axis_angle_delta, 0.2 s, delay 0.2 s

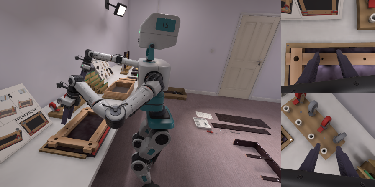R 625 -137 171, 31 18 -93, 50 -86 0, 45. L 560 287 89, 34 -1 -94, -4 -100 0, 48. Base. Camera 173 984 569, -5 -92 -39, -100 3 6

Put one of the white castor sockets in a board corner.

right position: 0.0 0.0 0.0; rotation: 0.94 0.25 0.25 0.1
left position: 5.1 -8.7 0.9; rotation: -0.06 -0.12 0.99 5.4; gripper: 4.5
base: 0.0 0.0 0.0
